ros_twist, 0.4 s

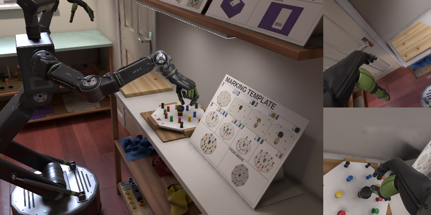R 576 -579 102, 6 -6 -100, 81 -58 8, 22, tips 15 28 125, 24 65 125, 6 66 126, -10 40 66, -22 40 59. L 287 175 344, 0 0 -100, -100 0 0, 96, tips 15 12 123, 21 -106 124, 4 -106 125, -13 -107 122, -28 -104 102. Base. Camera -25 -1737 685, 35 84 -42, 92 -38 0

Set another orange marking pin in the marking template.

right_twist: {linear: {x: -0.056, y: 0.235, z: -0.007}, angular: {x: 0.02, y: -0.02, z: 0.53}}
right_gripper: {position: 0.022}
right_thumb: {thumb_x: 0.000, thumb_y: 0.000, thumb_z: 0.000}
right_index: {index_x: 0.000, index_y: 0.000, index_z: 0.000}
right_middle: {middle_x: 0.000, middle_y: 0.000, middle_z: 0.000}
right_ring: {ring_x: 0.000, ring_y: 0.000, ring_z: 0.000}
right_little: {little_x: 0.000, little_y: 0.000, little_z: 0.000}
left_twist: {linear: {x: 0.000, y: -0.001, z: 0.000}, angular: {x: 0.00, y: 0.00, z: 0.00}}
left_gripper: {position: 0.096}
left_thumb: {thumb_x: 0.000, thumb_y: 0.000, thumb_z: 0.000}
left_index: {index_x: 0.000, index_y: 0.000, index_z: 0.000}
left_middle: {middle_x: 0.000, middle_y: 0.000, middle_z: 0.000}
left_ring: {ring_x: 0.000, ring_y: 0.000, ring_z: 0.000}
left_little: {little_x: 0.000, little_y: 0.000, little_z: 0.000}
cmd_vel: {linear: {x: 0.000, y: 0.000}, angular: {z: 0.000}}
